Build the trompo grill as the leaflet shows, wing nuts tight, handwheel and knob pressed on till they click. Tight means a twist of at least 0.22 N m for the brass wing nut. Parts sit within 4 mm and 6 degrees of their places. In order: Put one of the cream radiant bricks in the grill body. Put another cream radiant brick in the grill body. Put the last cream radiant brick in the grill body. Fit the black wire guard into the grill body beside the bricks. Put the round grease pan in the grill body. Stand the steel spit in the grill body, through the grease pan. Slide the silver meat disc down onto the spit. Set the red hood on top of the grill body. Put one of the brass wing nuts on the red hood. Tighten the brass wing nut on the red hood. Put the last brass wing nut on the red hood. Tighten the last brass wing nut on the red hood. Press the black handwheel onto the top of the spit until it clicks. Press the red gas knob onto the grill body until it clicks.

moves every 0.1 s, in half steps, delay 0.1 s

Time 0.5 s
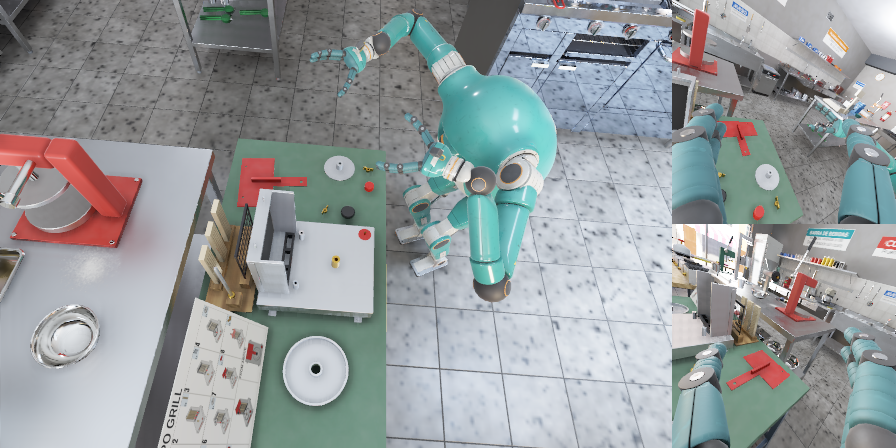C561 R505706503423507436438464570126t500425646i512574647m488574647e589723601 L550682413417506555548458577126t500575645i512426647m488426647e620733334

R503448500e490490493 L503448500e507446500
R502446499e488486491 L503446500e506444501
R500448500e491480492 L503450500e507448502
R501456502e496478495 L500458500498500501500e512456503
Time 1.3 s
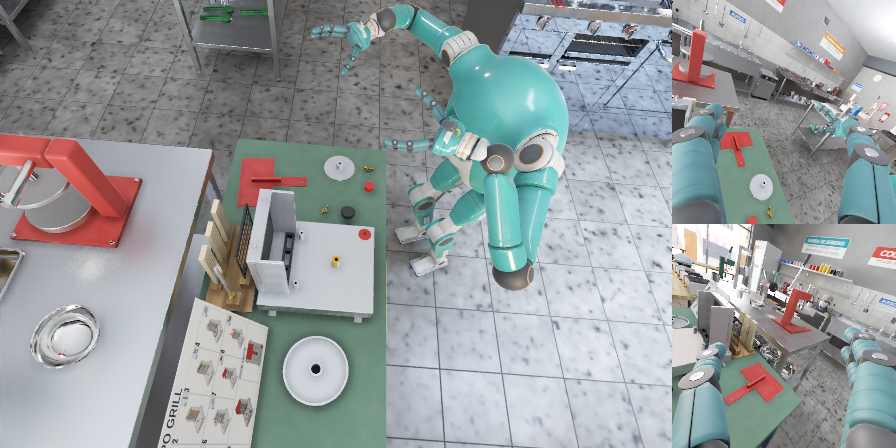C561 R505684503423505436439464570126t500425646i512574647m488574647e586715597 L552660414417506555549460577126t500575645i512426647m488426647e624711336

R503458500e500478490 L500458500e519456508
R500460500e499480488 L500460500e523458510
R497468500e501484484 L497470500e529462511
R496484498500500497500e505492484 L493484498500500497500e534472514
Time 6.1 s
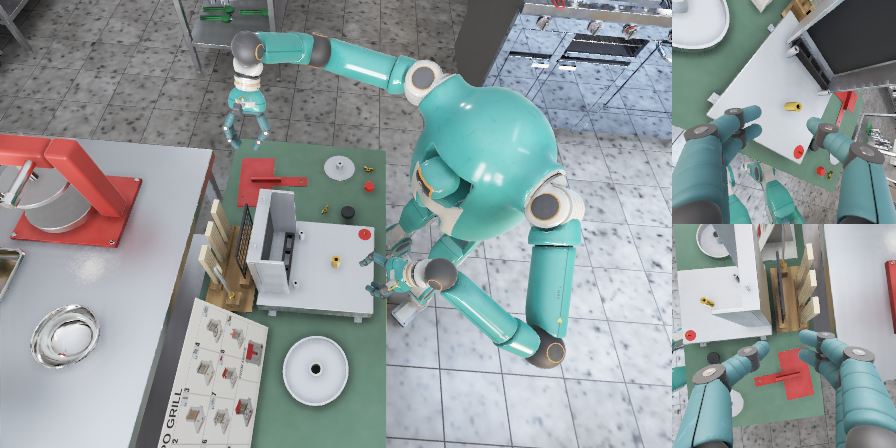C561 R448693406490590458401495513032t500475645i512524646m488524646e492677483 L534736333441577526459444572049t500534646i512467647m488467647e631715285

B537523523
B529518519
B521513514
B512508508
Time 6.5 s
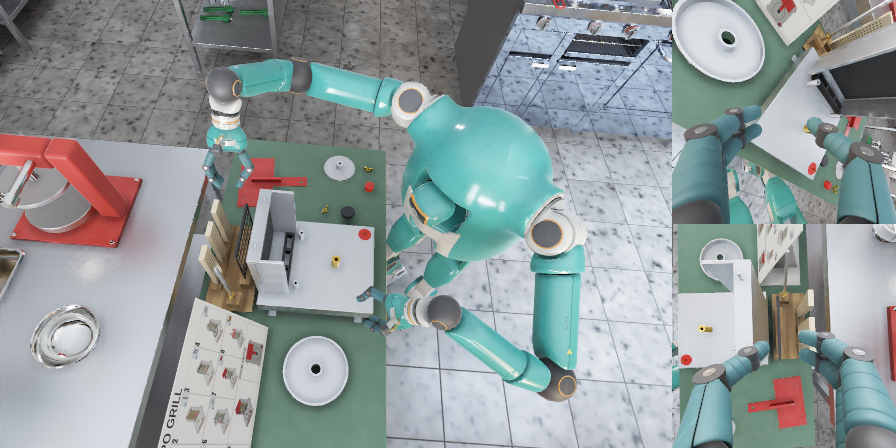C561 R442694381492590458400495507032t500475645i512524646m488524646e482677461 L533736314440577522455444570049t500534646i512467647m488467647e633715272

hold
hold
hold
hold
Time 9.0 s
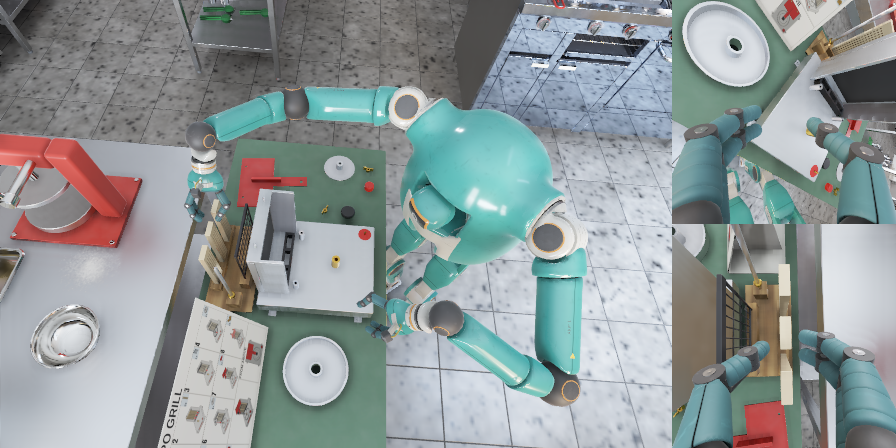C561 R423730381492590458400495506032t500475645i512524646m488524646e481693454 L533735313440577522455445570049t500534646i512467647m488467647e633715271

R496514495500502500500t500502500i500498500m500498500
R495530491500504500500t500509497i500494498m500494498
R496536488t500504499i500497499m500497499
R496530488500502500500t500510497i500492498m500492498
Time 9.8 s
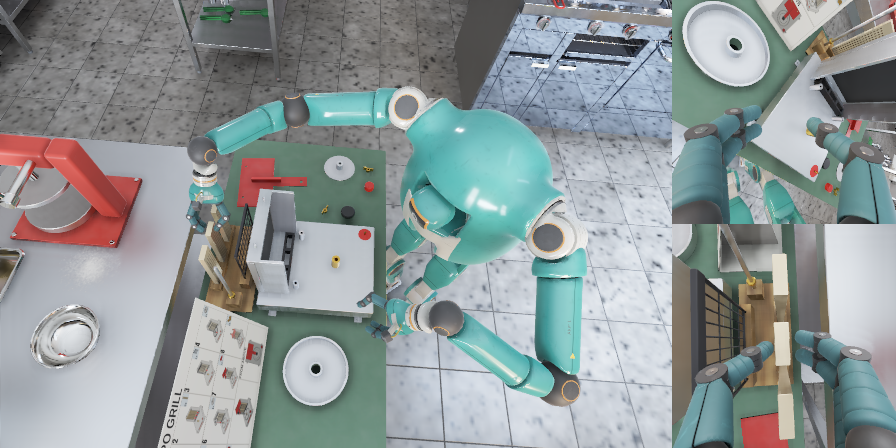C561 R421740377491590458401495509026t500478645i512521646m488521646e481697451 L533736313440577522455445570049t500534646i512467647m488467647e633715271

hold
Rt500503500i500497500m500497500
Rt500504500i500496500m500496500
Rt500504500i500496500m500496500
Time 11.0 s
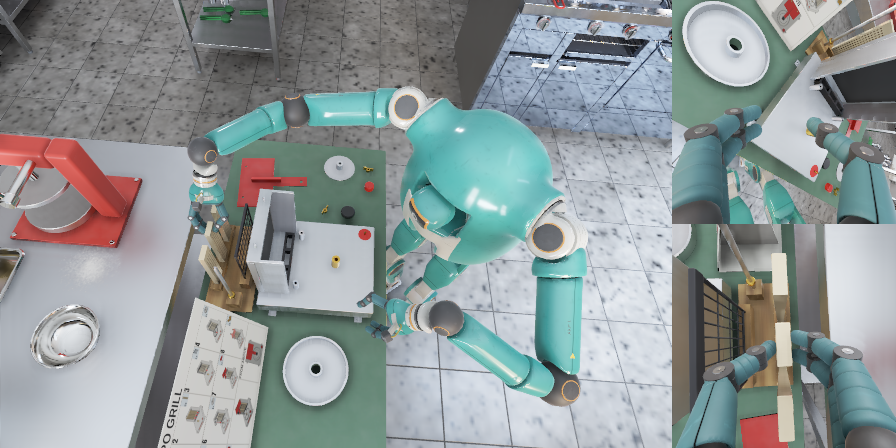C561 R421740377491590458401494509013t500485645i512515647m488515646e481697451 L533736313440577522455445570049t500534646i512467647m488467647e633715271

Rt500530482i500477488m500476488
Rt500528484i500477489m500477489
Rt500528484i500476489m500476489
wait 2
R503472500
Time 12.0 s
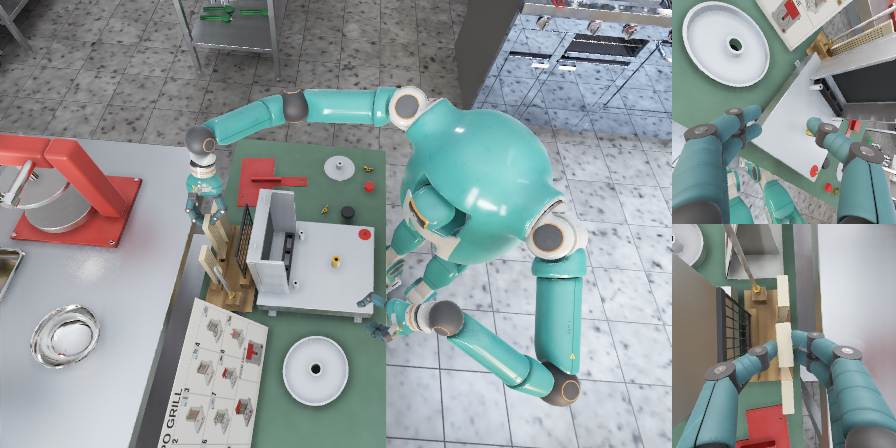C561 R424724377491590458401494509009t500487644i512514646m488514646e480690452 L533735313440577522455445570049t500534646i512467647m488467647e633715271

R531384494502502499500e493448498
R530384490e493448488
R530386487
R531380484
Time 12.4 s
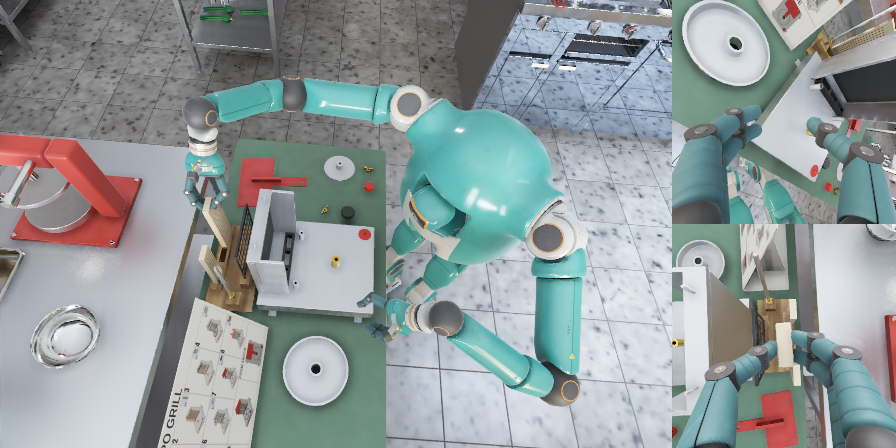C561 R430699375491590458401495510009t500487644i512514646m488514646e479679450 L533735313440577522455445570049t500534646i512467647m488467647e633715271

R535386483500502500500
R543390480
R550392479e503438475
R564404478e508432491
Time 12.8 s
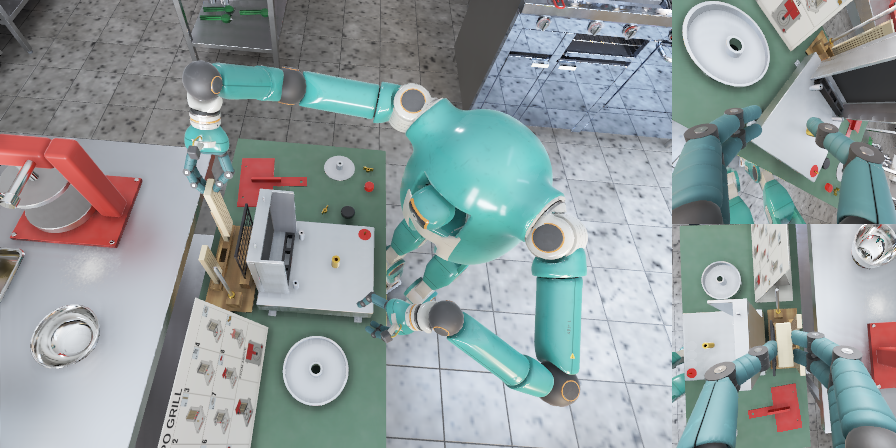C561 R439674370491590458401495511009t500487644i512514646m488514646e479667443 L533736313440577522455445570049t500534646i512467647m488467647e633715271

R578414483500502500500e513432507
R595438490e515446523
R608462495500500500500e512466526
R610502501e507496532
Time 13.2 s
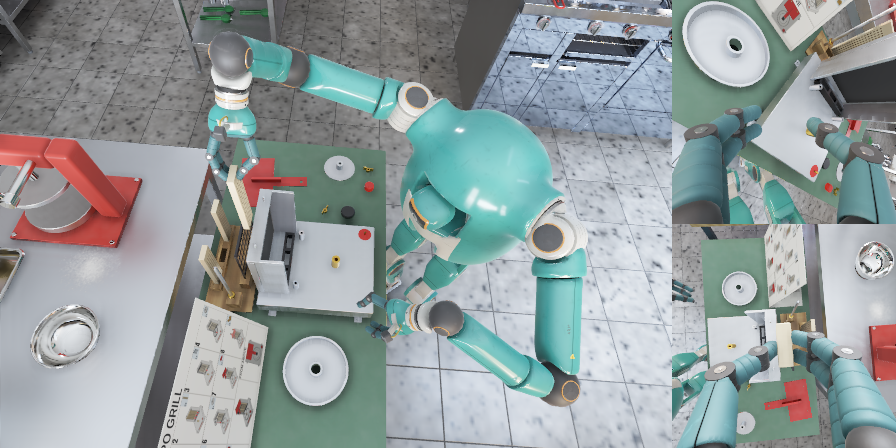C561 R459660368490590458401494512009t500487644i512514646m488514646e482655447 L533735313439577522455445570049t500534646i512467647m488467647e633715271

R602542508502498499500e505514542
R581576513
R559600518500498497500
R534610522499496498500
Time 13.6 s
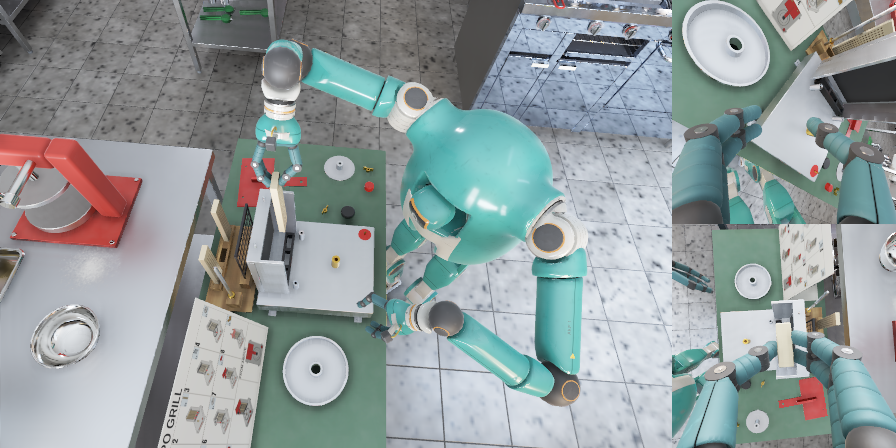C561 R477674370490590458401494511009t500487644i512514646m488514646e483660458 L533736313440577522455444570049t500534646i512467647m488467647e633715271

R515616526
R500616530e520542565
R494614532499498498500e525532562
R490608533
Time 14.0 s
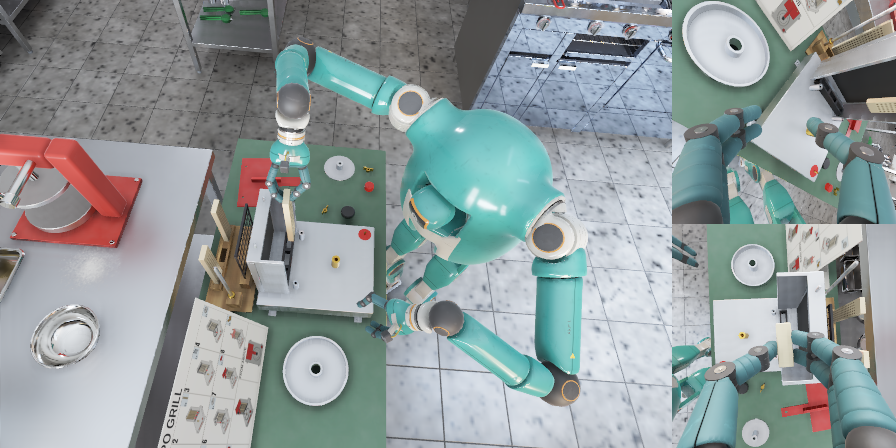C561 R479700377491590458401495509009t500487644i512514646m488514646e487668473 L533736313440577522455444570049t500534646i512467647m488467647e633715271

R487594533
R490572526
R493550518
R497526510
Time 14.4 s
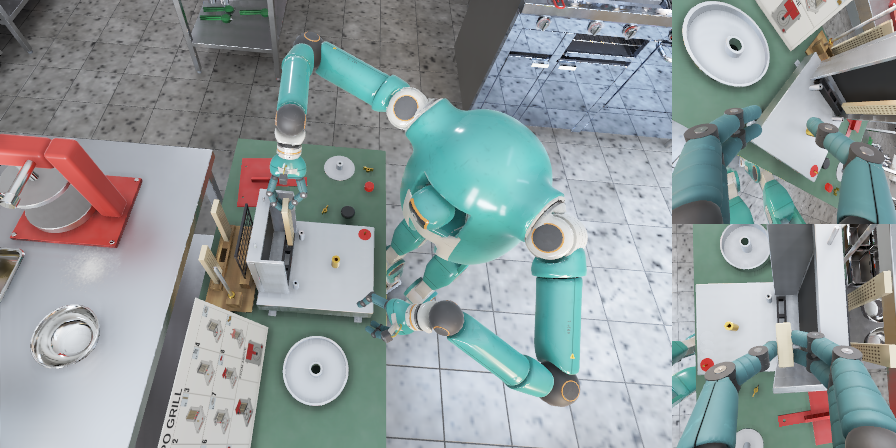C561 R477716382491590458401495509009t500487644i512514646m488514646e491670481 L533735313440577522455445570049t500534646i512467647m488467647e633715271

R498508504
hold
hold
Rt500527485i500476488m500476488
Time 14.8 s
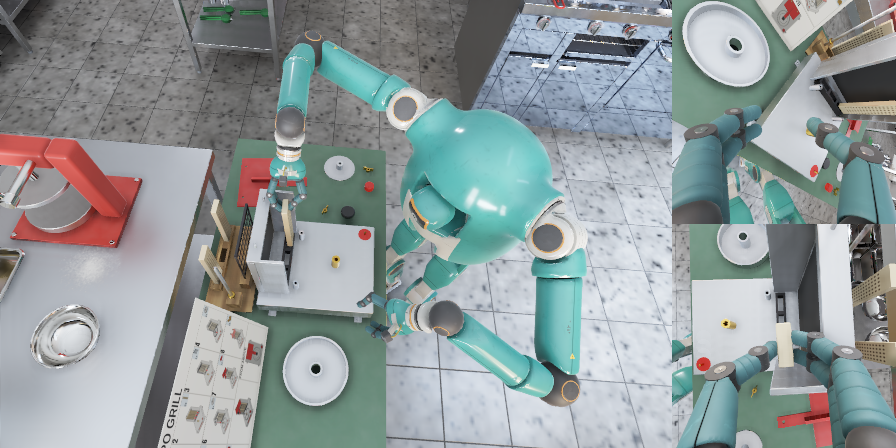C561 R476718383491590458401495509009t500487644i512514646m488514646e492670481 L533736313440577522455445570049t500534646i512467647m488467647e633715271

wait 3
R500498500
hold
hold
R504502502501502504500
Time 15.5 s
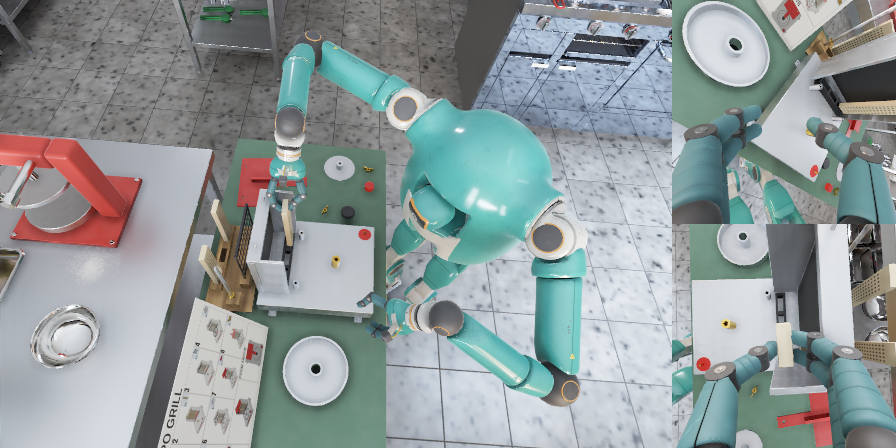C561 R476718383491590458401495509009t500487644i512514646m488514646e492670481 L533736313440577522455445570049t500534646i512467647m488467647e633715271

R508506501499504508500
R508510501498504507500
R506512501
R502514499500502500500
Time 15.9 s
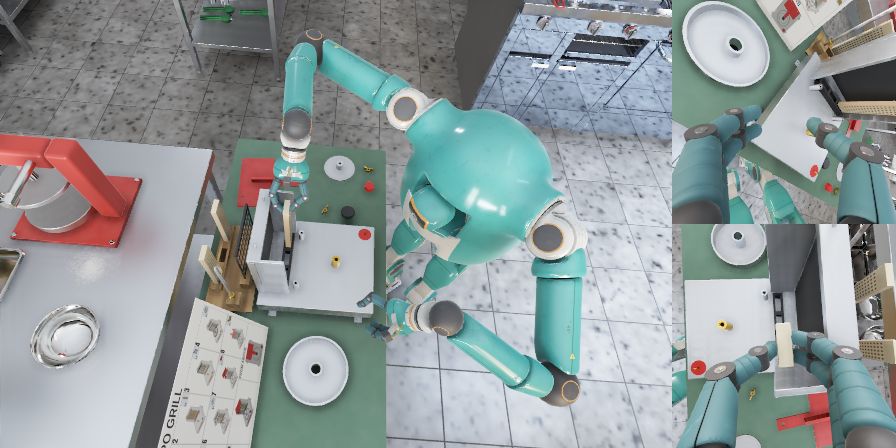C561 R478720383486589457401490511009t500487644i512514646m488513646e492670482 L533735313440577522455445570049t500534646i512467647m488467647e633715271

R500514500
hold
hold
hold
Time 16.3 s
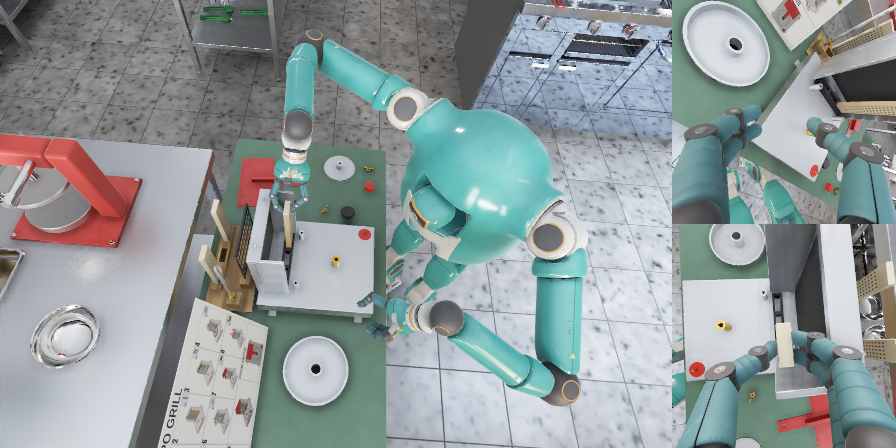C561 R477720383486589457401490512009t500487644i512514646m488513646e493670482 L534736313440577522455445570049t500534646i512467647m488467647e633715271

hold
R500496500
R500484500
R499482498
hold
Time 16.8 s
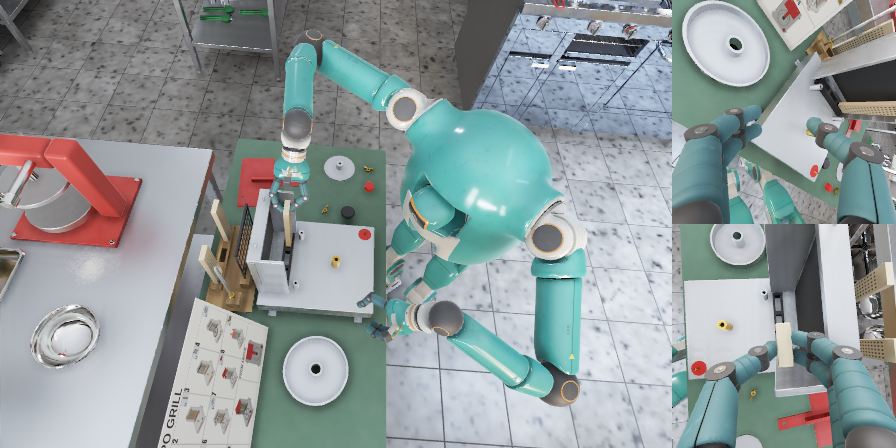C561 R477718383486589457401491512009t500487644i512514646m488513646e492669482 L533736313440577522455445570049t500534646i512467647m488467647e633715271

hold
hold
hold
R500506500501500502500
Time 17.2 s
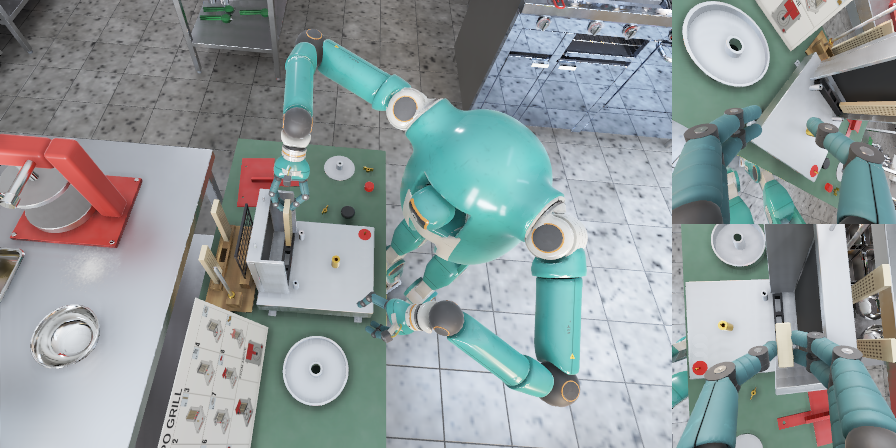C561 R477718383486589457401491512009t500487644i512514646m488513646e492669482 L533735313440577522455445570049t500534646i512467647m488467647e633715271

R502514499
R502516499501500502500
R500514500
hold
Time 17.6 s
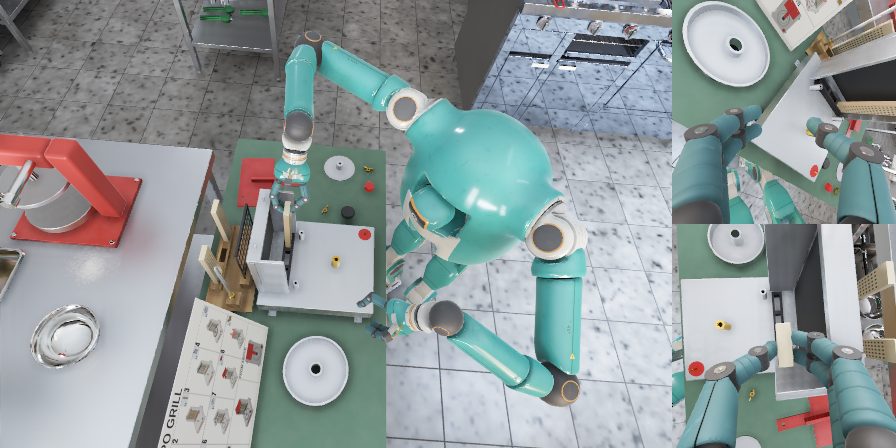C561 R477721383485590458401489512009t500487644i512514646m488513646e492671482 L533735313440577522455445570049t500534646i512467647m488467647e633715271

hold
R500500500
hold
R500502500501500502500
R501506502503500510500
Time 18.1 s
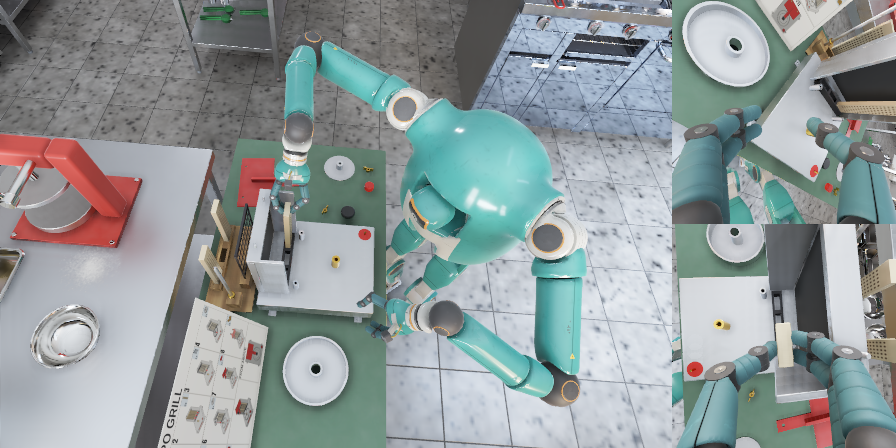C561 R477721383485590458401489512009t500487644i512514646m488513646e492671481 L533735313440577522455445570049t500534646i512467647m488467647e633715271

R503510500502500519500
R503514500503500523500
R503514500502500526500t500526486i500475487
R500512500501500524500
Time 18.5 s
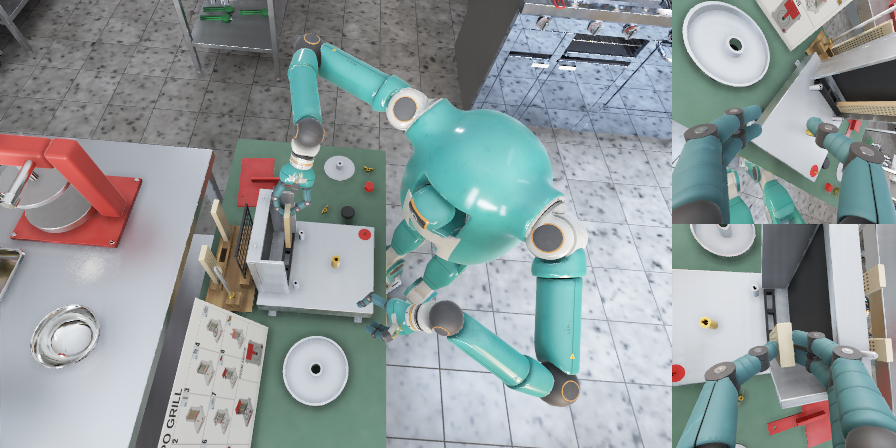C561 R478724383471587460404473511009t500488644i512515647m488514646e491672481 L533736313440577522455445570049t500534646i512467647m488467647e633715271

R500512500501500522500
R500508500503500513500t500524488i500472486m500475487
hold
hold
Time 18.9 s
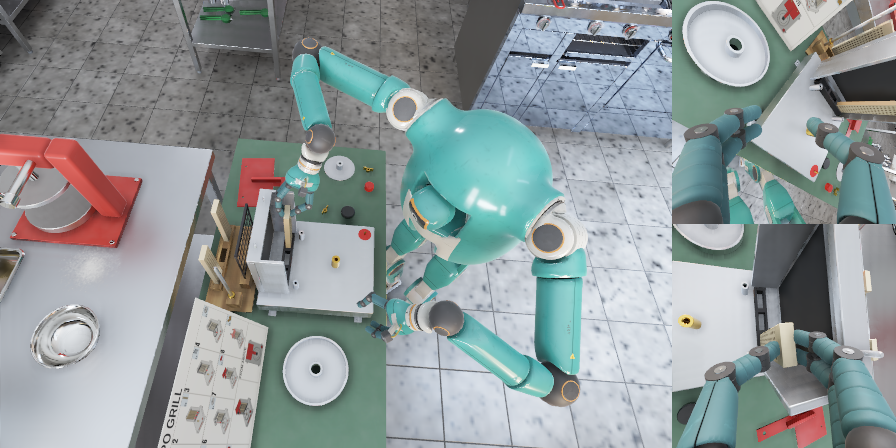C561 R478726383464584461407465511009t500489643i512516647m488514647e490674480 L533735313440577522455445570049t500534646i512467647m488467647e633715271

hold
Rt500512495i500484493m500486494
Rt500501500i500499500m500499500
Rt500498500i500501500m500501500
Rt500497500i500502500m500503500
Rt500497499i500503499m500503499
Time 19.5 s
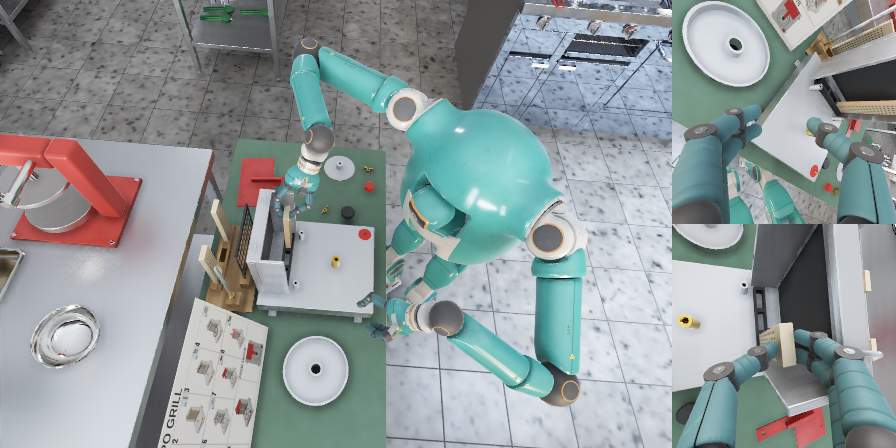C561 R478726383463584461407464511015t500486644i512519648m488517647e490674480 L533736313440577522455445570049t500534646i512467647m488467647e633715271

Ri500503499m500503499
Rt500498500
Rt500498501m500502500
R500492500t500497502i500500499
R501474502t500497502i500499500
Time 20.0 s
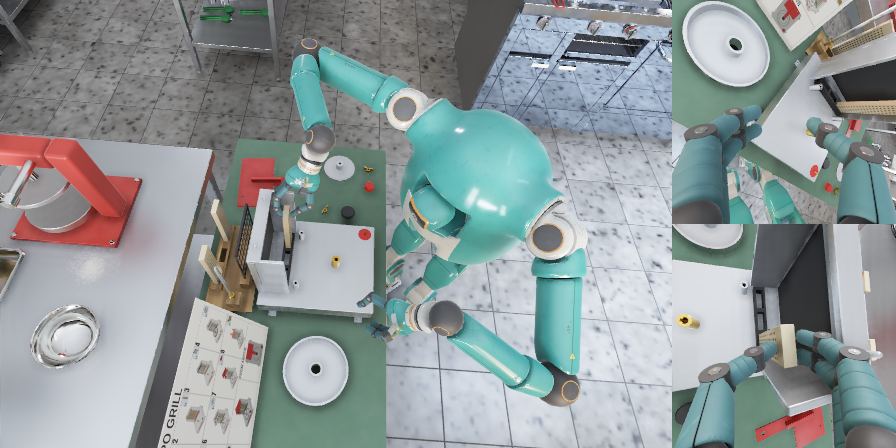C561 R478726383463584461407464511020t500483644i512521647m488519647e490674480 L533736313440577522455445570049t500534646i512467647m488467647e633715271

R501460502t500497501i500499500
R500454500
R500460500
R500468500t500499500
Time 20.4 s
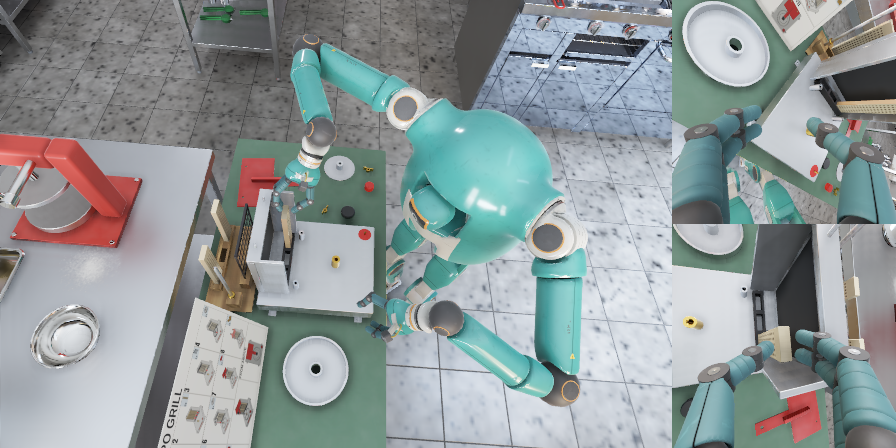C561 R478717383463584461407464511023t500480645i512520647m488520647e491670480 L533735313440577522455445570049t500534646i512467647m488467647e633715271

R500478500
hold
hold
hold
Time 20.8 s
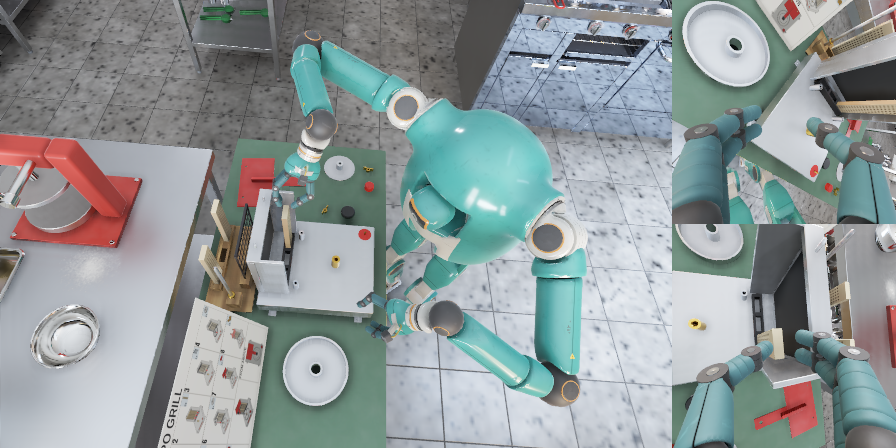C561 R478713383463584461407464511024t500479645i512520647m488520647e491669480 L533736313440577522455445570049t500534646i512467647m488467647e633715271

hold
R483480485499498498500t500496500i500503500m500504500
R464462467499498496500i500504500
R440454455500498493500e471512452
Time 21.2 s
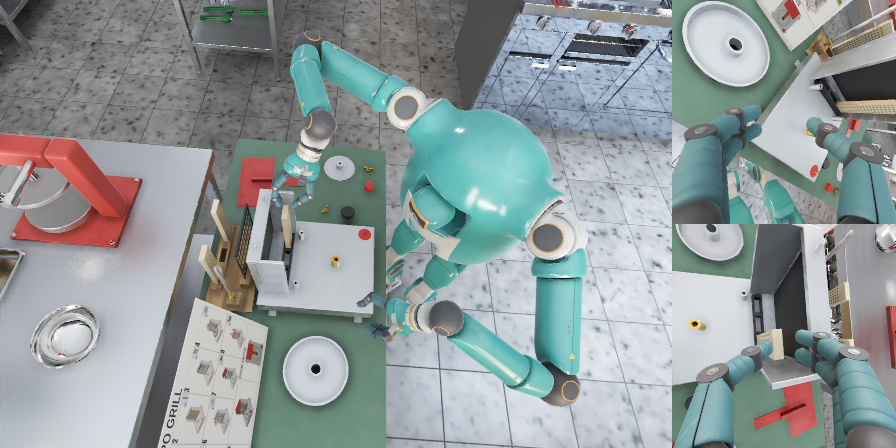C561 R476710381464584460407465510026t500478645i512521647m488521647e489670477 L533735313440577522455445570049t500534646i512467647m488467647e633715271

R418460452500498490500
R401478460499498488500
R393502469498498484500
R388522475497498482500
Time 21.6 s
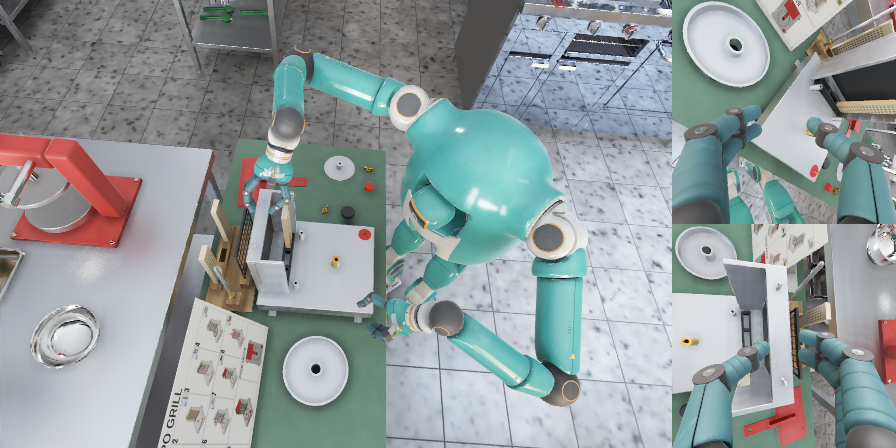C561 R457704371472587459404473509031t500475645i512524647m488524647e483675465 L533736313440577522455445570049t500534646i512467647m488467647e633715271

R390540479498498481500
R397556481498498481500
R407566481498498484500
R420574481497500487500
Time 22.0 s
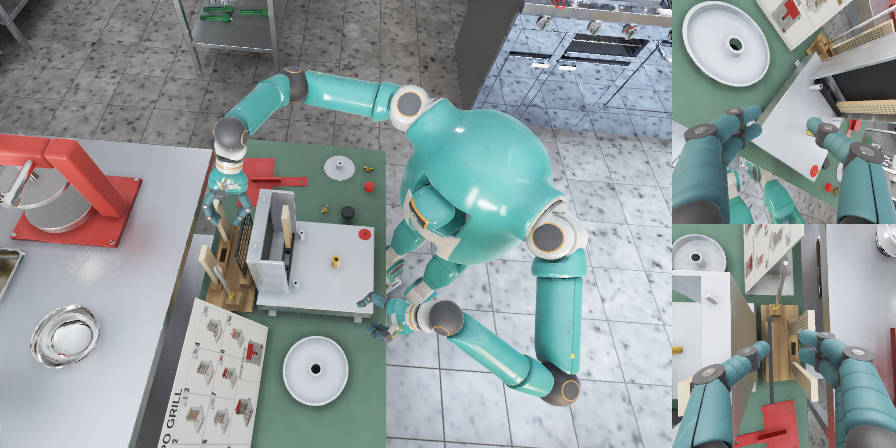C561 R435714367486590458401488507031t500475645i512524647m488524647e479682451 L533736313440577522455445570049t500534646i512467647m488467647e633715271

R433570481498502491500
R448558485499502496500
R464542490500500497500
R482522496
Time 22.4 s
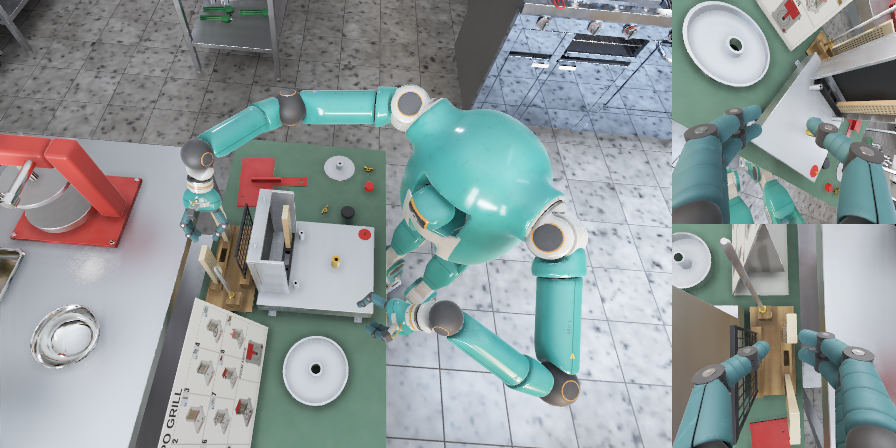C561 R422728363493590458400495507031t500475645i512524647m488524647e478687439 L533736313440577522455445570049t500534646i512467647m488467647e633715271

R494506499
hold
hold
hold
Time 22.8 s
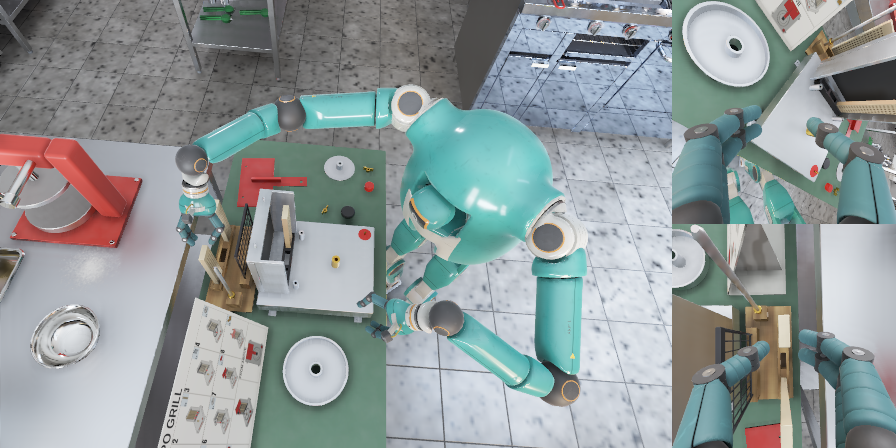C561 R421730363493590458400495507032t500475645i512524647m488524647e478688438 L533735313440577522455445570049t500534646i512467647m488467647e633715271

hold
hold
hold
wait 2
R497514492500502500500t500502500i500498500m500498500
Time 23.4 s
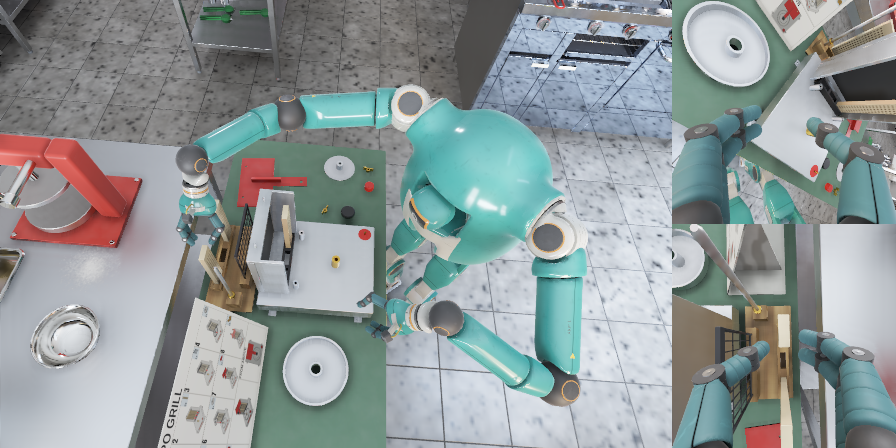C561 R421730363493590458400495507032t500475645i512524647m488524647e478688438 L533736313440577522455445570049t500534646i512467647m488467647e633715271

R497530487t500504499i500495499m500496499
R498536484500502500500t500502500i500498500m500499500
R496532485t500505499i500495499m500495499
R496528488500502500500t500499501i500501500m500501500
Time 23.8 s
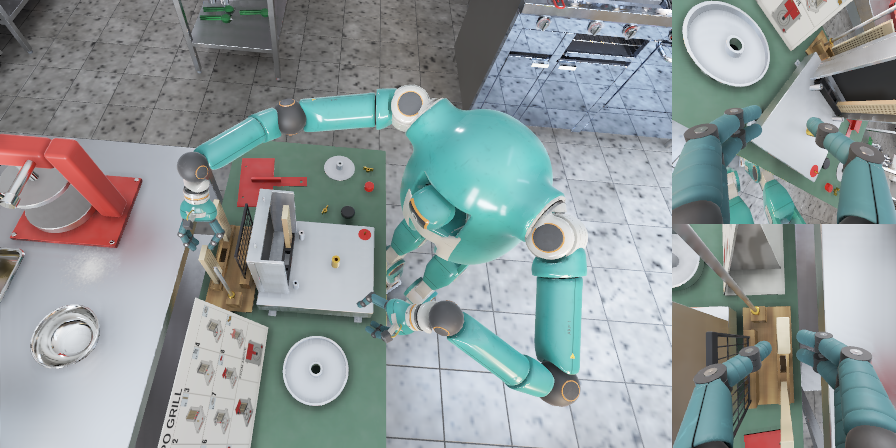C561 R420736360492590458400495508026t500478645i512521647m488521646e479690435 L533736313440577522455445570049t500534646i512467647m488467647e633715271

R499524488i500501500
R498514494
hold
hold
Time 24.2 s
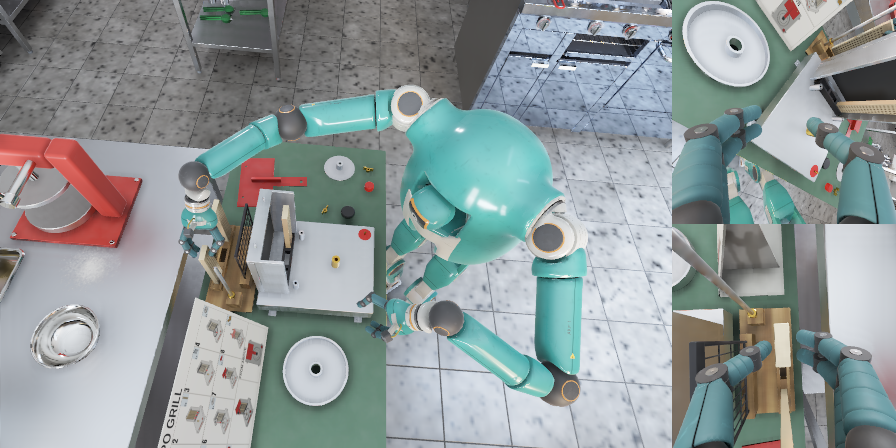C561 R420740358492591458401495509027t500477646i512522647m488522646e479692433 L533736313440577522455445570049t500534646i512467647m488467647e633715271

Rt500505500i500496500m500497500
Ri500495500m500496500
Rt500506500
Rt500505500i500495500m500496500
